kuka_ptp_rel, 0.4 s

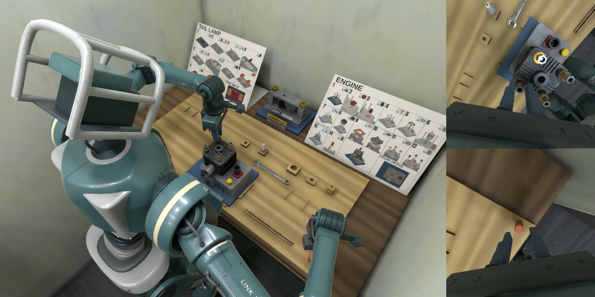R joints 112 107 -125 122 -103 82 65, 273 -456 82, 0 0 -100, -73 -69 0, 35. L joints 88 18 -82 107 -89 98 20, 375 9 204, 0 0 -100, -94 -35 0, 20. Torso joints 361. Base. Camera -92 -494 947, 45 46 -77, 66 -75 -7

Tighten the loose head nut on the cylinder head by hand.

L: PTP_REL {A1 0.16, A2 0.10, A3 0.06, A4 -0.08, A5 0.40, A6 -0.09, A7 50.88}
